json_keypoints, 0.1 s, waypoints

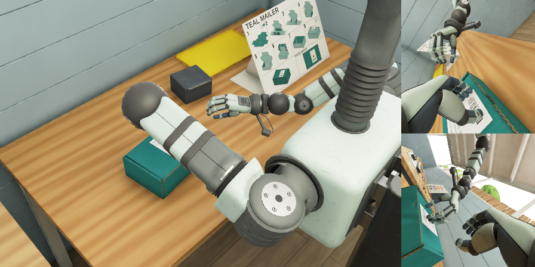R 493 -138 159, 68 46 -56, 24 59 77, 21, tips 13 23 104, 17 56 105, 3 56 105, -10 57 102. L 503 -17 104, 0 0 -100, -8 100 0, 37, tips 12 -15 104, 18 -64 105, 3 -64 105, -10 -65 102. Base. Camera -121 587 1010, 48 -52 -70, -74 -68 0
{"right": {"points": [410.8, -193.5, 226.2, 488.1, -149.8, 143.0, 497.7, -125.8, 174.4], "thumb": [12.7, 22.8, 104.2], "index": [17.4, 56.4, 105.1], "middle": [2.9, 55.8, 105.2], "ring": [-10.1, 56.9, 102.2]}, "left": {"points": [503.7, -17.2, 223.8, 501.1, 11.1, 103.8, 505.5, -45.3, 103.8], "thumb": [12.2, -14.7, 104.0], "index": [17.8, -63.5, 105.0], "middle": [3.4, -64.1, 104.9], "ring": [-10.1, -64.5, 102.5]}, "base": [0.0, 0.0, 0.000]}

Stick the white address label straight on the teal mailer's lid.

{"right": {"points": [413.1, -213.3, 227.7, 490.4, -169.4, 144.6, 499.9, -145.8, 175.6], "thumb": [13.3, 22.6, 104.3], "index": [17.4, 56.5, 105.0], "middle": [3.0, 55.6, 105.2]}, "left": {"points": [504.3, -16.1, 214.7, 501.3, 12.2, 94.8, 505.8, -44.3, 94.7], "thumb": [11.0, -14.4, 103.9], "index": [17.8, -62.7, 104.7], "middle": [3.1, -64.8, 105.2], "ring": [-10.1, -64.6, 102.4]}, "base": [-0.1, -0.2, 0.000]}
